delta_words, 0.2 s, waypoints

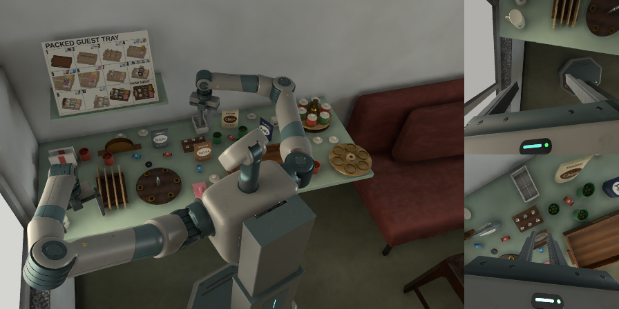R -78 1378 1400, 0 100 -1, 95 -1 -30, 30. L -482 1268 785, 0 100 0, 84 0 54, 128. Base. Camera 1558, 3 75 66, 100 -4 0

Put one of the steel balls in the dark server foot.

R left 21 down 51 away 39 tipaway 1 cw 8 L right 0 tipaway 0 B500500500
